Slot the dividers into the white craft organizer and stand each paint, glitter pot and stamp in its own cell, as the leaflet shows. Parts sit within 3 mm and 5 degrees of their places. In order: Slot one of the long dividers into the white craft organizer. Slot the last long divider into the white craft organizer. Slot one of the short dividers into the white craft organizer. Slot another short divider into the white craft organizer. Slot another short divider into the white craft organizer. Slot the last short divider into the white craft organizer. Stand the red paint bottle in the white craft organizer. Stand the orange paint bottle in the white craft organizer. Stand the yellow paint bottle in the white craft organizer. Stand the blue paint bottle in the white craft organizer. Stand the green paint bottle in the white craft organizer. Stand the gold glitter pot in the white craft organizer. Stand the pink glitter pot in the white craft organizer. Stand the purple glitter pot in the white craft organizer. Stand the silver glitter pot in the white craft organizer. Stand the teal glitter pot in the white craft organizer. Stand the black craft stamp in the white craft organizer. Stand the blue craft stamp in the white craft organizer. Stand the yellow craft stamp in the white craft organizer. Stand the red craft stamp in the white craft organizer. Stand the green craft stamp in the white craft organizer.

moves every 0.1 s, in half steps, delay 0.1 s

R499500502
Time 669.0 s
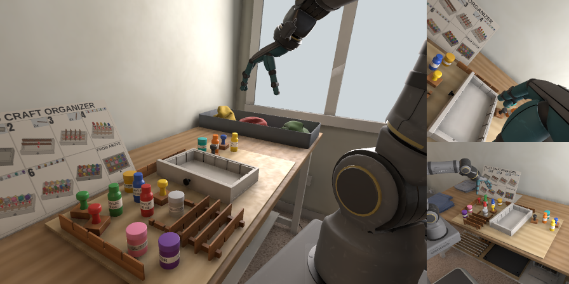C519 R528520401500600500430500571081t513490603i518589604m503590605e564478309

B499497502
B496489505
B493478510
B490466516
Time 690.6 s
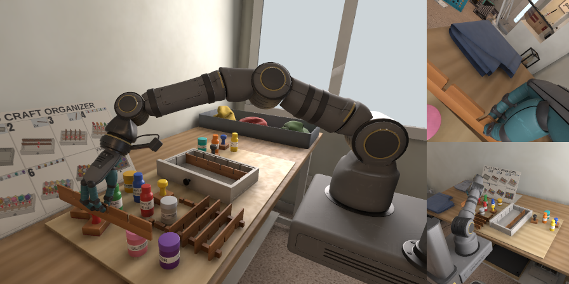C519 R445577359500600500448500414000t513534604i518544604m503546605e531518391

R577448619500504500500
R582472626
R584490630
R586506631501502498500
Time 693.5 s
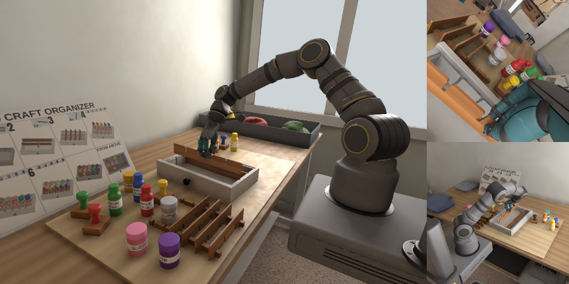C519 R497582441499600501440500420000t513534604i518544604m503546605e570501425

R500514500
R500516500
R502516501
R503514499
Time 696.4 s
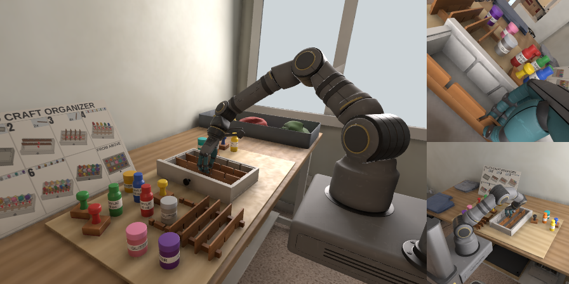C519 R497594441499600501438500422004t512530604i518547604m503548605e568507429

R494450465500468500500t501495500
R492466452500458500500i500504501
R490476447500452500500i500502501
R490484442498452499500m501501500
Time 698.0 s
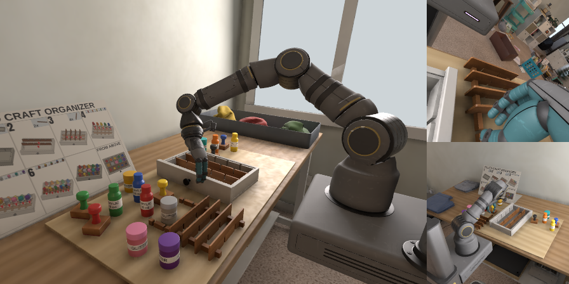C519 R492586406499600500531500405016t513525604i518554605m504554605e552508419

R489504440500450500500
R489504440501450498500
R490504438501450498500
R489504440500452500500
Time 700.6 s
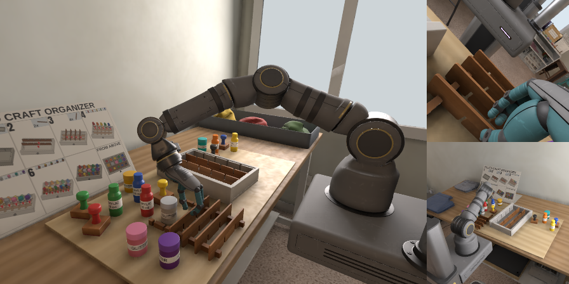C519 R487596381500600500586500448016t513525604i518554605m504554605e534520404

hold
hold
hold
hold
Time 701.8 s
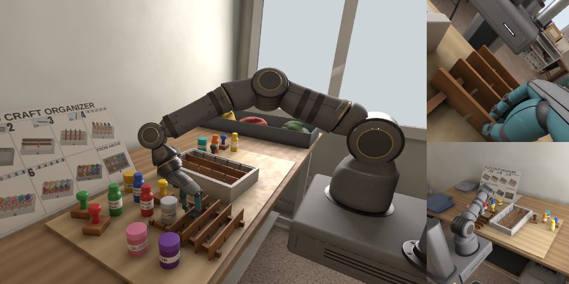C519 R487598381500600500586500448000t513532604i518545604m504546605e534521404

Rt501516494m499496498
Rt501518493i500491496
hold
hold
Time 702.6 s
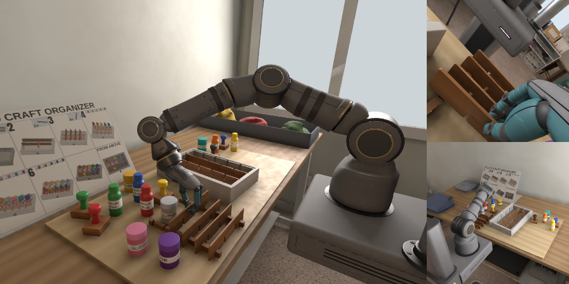C519 R487592381500600500585500447000t513534604i519545604m502546605e535519404

R499442515500544500500
R498450520500550500500
R498454524500550500500
R500458530498552499500
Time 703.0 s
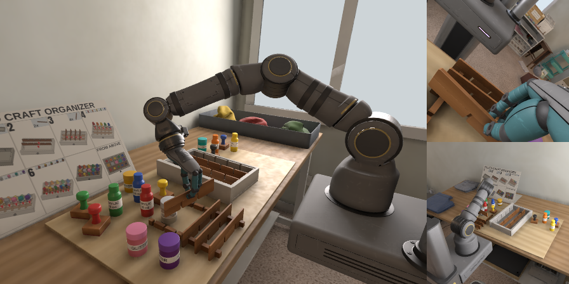C519 R487583383500600500571500429000t513534604i519545604m502546605e539513407

R500464534498552499500
R499468540498552499500
R498472542500552500500
R499476545500552500500
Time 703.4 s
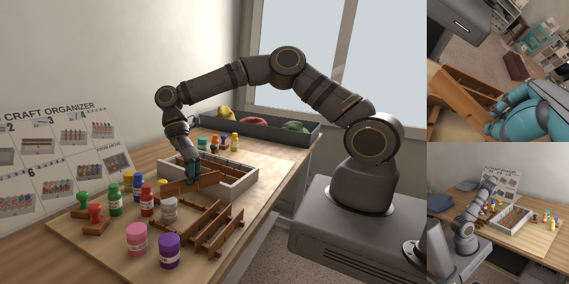C519 R487577388500600500548500412000t513534604i519545604m502546605e545508410

R498480546500552500500
R497484548500552500500
R496488550500550500500
R498490549500550500500
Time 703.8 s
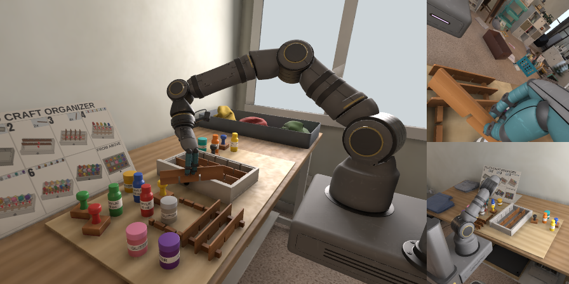C519 R486574395500600500521500402000t513534604i519545604m502546605e551504414

R497492551500552500500
R497494551500552500500
R497496551500552500500
R497498551500552500500
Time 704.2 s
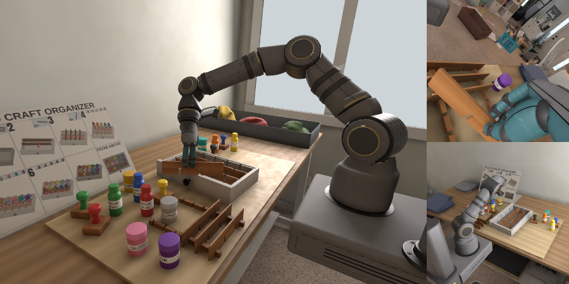C519 R486573403500600500493500400000t513534604i519545604m502546605e556501416

R497500551500552500500
R498502549500552500500
R497502551500552500500
R498502549500550500500
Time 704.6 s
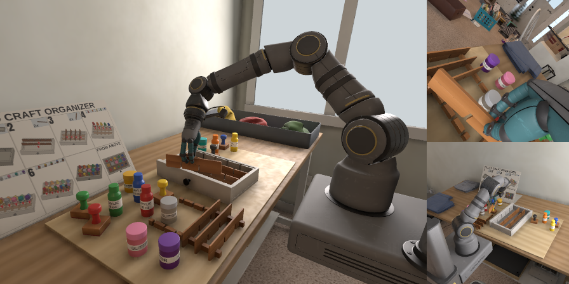C519 R485574411500600500464500407000t513534604i519545604m502546605e561498417

R496502550500552500500
R496504550500552500500
R497506551500552500500
R498506549499550502500
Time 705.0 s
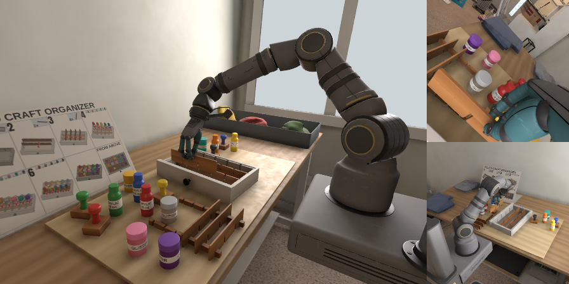C519 R485574419501600500439500421000t513534604i519545604m502546605e564496417

R498506549499552502500
R496506550500552500500
R496506550500552500500
R497508551500552500500
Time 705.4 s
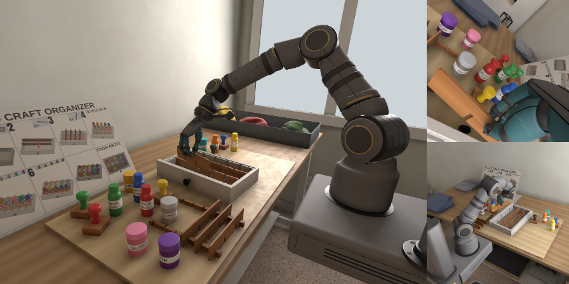C519 R484575427500600499419500441000t513534604i519545604m502546605e567494416

R497508551502552501500
R498506549502552501500
R497506548500552500500
R497506548500550500500
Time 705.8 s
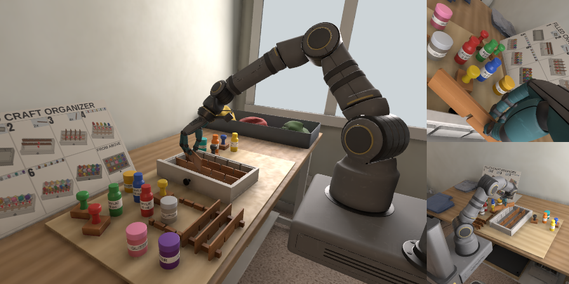C519 R483576435500600500406500466000t513534604i519545604m502546605e568493415

R496506550500550500500
R497506548500552500500
R497506548500552500500
R497506548502552501500
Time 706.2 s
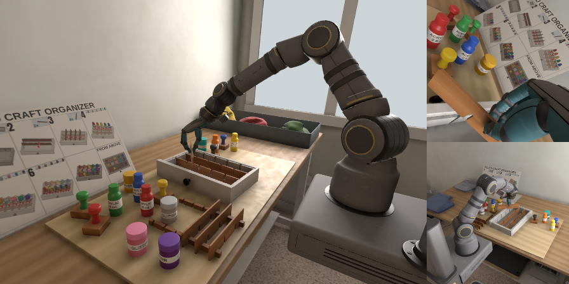C519 R483578443500600499400500494000t513534604i519545604m502546605e568492413

R497506551502552501500
R497506548502552501500
R497506548500552500500
R497506548500552500500
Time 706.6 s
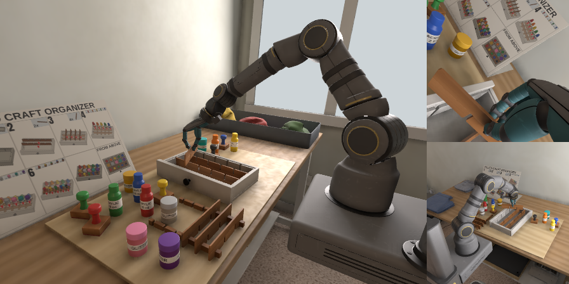C519 R482579450500600499403500523000t513534604i519545604m502546605e565491411

R496508550500550500500
R497506548502548501500
R497506539502542501500
R497502530502532501500
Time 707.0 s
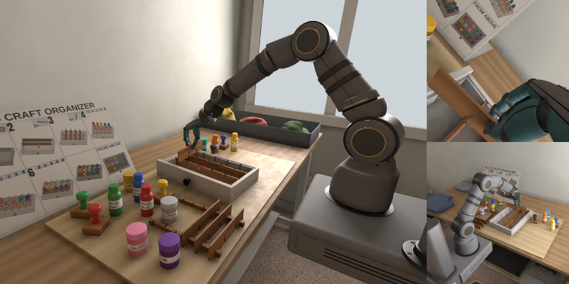C519 R482580458500600499413500548000t513534604i519545604m502546605e559492407

R498500520500520500500
R501500512501510498500
hold
hold
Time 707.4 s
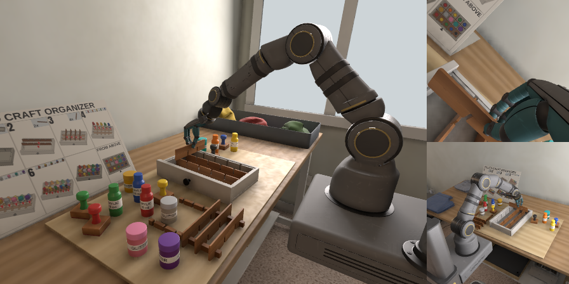C519 R482580461500600499419500558000t513534604i519545604m502546605e555493404

hold
hold
R499502497504502497500
R498506495508506493500
R498508495509508491500
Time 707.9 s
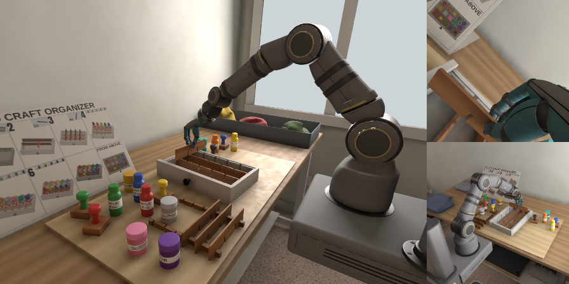C519 R482581461500600500419500559000t513534604i519545604m502546605e555493403

R497510496
R500512500
R500514500
R500514500
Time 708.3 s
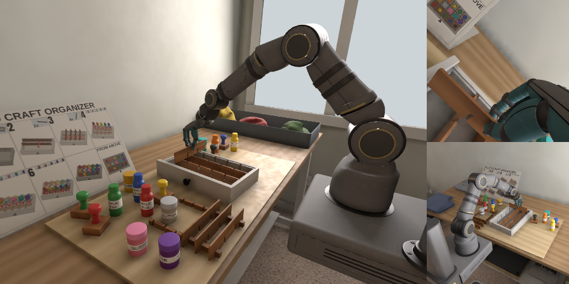C519 R481582460504600504421501561000t513534604i519545604m502546605e551494399

R499514497
R499514497
R500516500
R502516501499500502500
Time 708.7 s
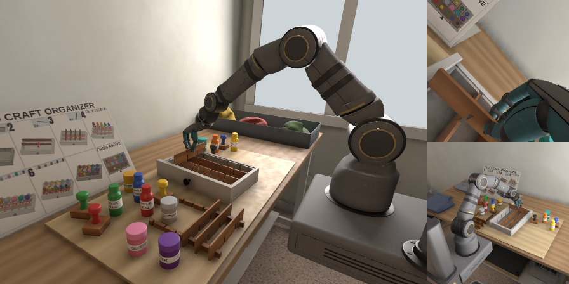C519 R481584460504600504421501561000t513534604i519545604m502546605e550495400

R502516501
R502514501
R500512500499500502500
R501508503
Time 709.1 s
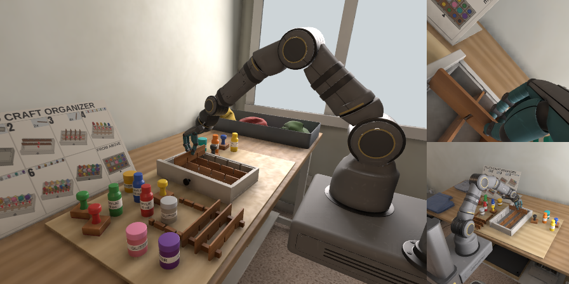C519 R481587460503600504421500561000t513534604i519545604m502546605e550496401

hold
hold
hold
hold
R500520500496500503500
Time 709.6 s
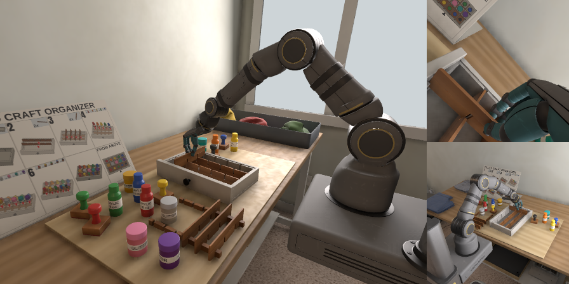C519 R481588460503600503421500561000t513534604i519545604m502546605e550496402

R502540501495500504500
R504548502
R502542501
R502526501
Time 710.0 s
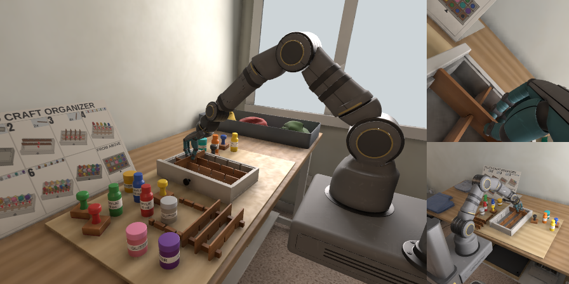C519 R481593460501600502421500562000t513534604i519545604m502546605e550498405

hold
hold
R500502500
hold
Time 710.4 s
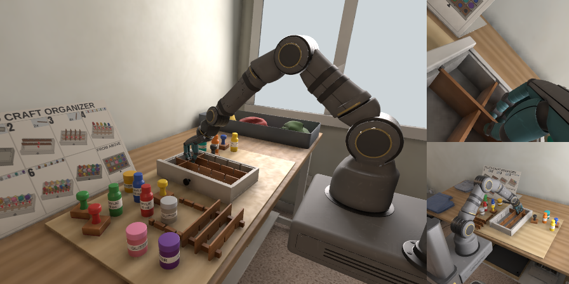C519 R482596460501600502421500561000t513534604i519545604m502546605e549499406

hold
Rt499501500i499495498m501500500
R500502500498498499500t501500500i500499500m500499500
Rt500499500i500501500m500501500
R500496500i500502500m499502500
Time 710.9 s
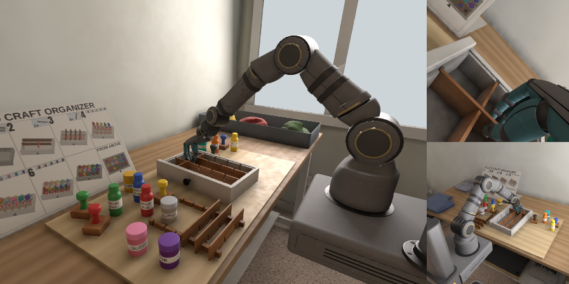C519 R481596460501600501421500561002t513532605i519545604m502547606e549499406

R503472495500498500500t500499500i500502500m500503500
R504448488500494500500t500498500i500503500m500503500
R508444477500482500500t500494500i500507501m500506500
R509454466500468500500i500507501m501505500
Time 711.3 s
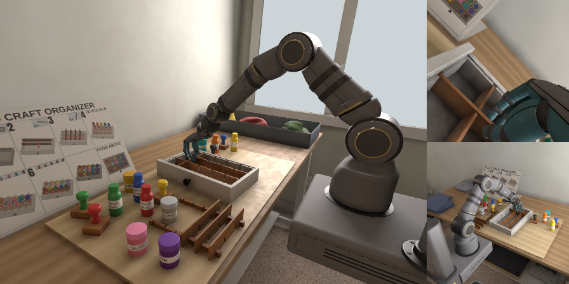C519 R482592459501600501420500559007t513530605i519549605m502550606e551498406

R510470460500456500500i499505501
R509478457500450500500t500498500i499501500
R510484456500448500500
R511486454499448502500
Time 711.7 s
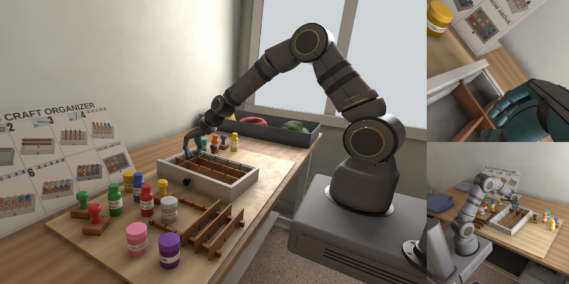C519 R483587453501600502408501540016t513526605i518554605m503554606e559493409

R512488452499446502500
R512490452499446502500m501499499
R511494451499446502500
R510496453497448501500
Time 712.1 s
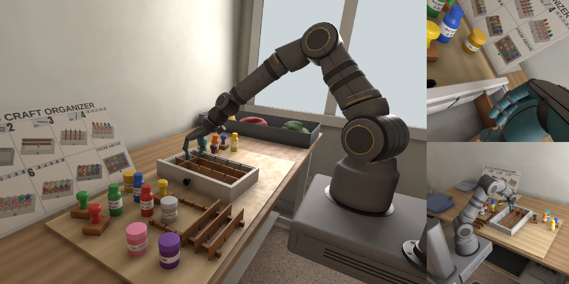C519 R485585445500600502401500511016t513525605i518554605m503554605e567493415

R511498451498448499500
R512496452498448499500
R512498452500448500500
R512498452500448500500e509510516
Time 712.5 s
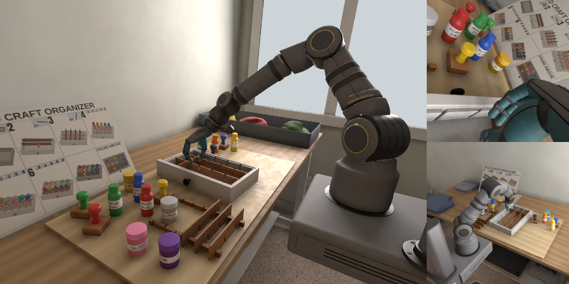C519 R487585437500600502402500482016t513525605i518554605m504553605e572494419

R511500454500448500500e506510515
R512500452498448499500e501510514
R512500452498448499500e500512513
R512500452498448499500e498512512
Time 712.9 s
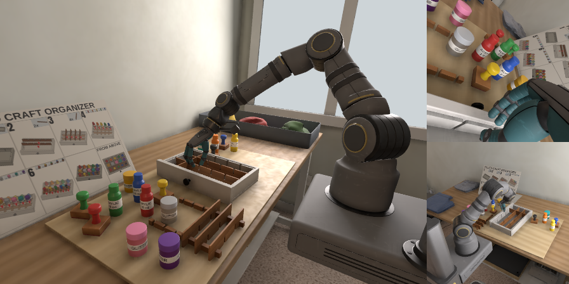C519 R489585429500600502411501455016t513525605i518554605m504553605e573496421

R511500451498448499500e494514511
R511500451498448499500e493514510
R512500452500448500500e488514509
R512502452500448500500e486514508
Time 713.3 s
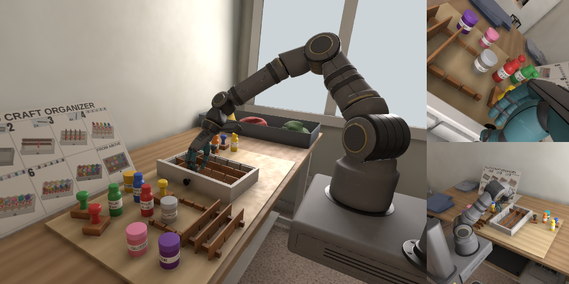C519 R491585422500600501427501431016t513525605i518554605m504553605e573498423

R512502452500448500500e485514508
R512502452498448499500e481514506
R512502452498448499500
R511502451498448499500
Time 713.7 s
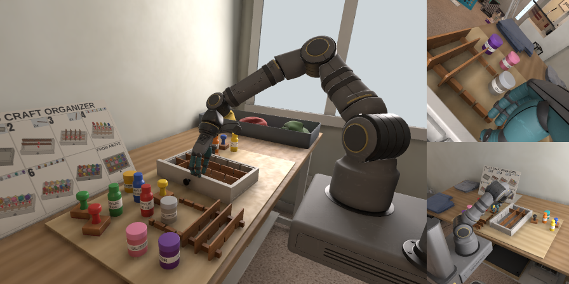C519 R493585414499600501450501413016t513525605i518554605m504553605e571500424

R511502451498448499500
R512502452500448500500
R512502452500448500500
R512502452500448500500
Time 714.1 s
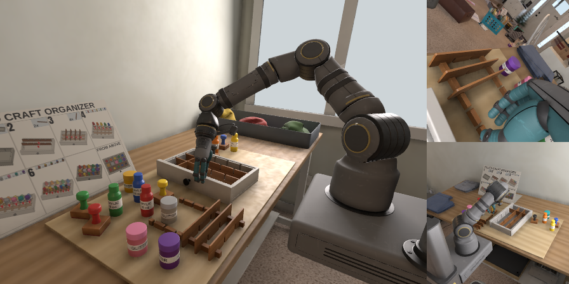C519 R494586406499600501477500403016t513525605i518554605m504553605e567502425

R512502452500448500500
R512502452500448500500
R512502452500448500500
R511502451501448498500
